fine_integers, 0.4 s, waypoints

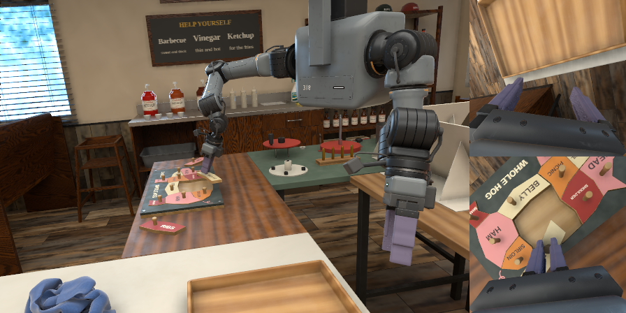R 330 -420 96, 22 -30 -93, -81 -58 0, 14. L 434 468 173, 34 13 -93, -73 -59 -35, 94. Base. Camera 911 740 487, -51 -82 -26, -83 55 -7
33046,-41959,9551,26046,-13337,5068,1425,43385,46812,17272,-25524,12566,-3693,9400,0,0,0

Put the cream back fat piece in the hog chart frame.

31333,-45881,8865,23520,-16733,4576,44,43367,46784,17256,-25523,12566,-3685,9400,1,-3,2
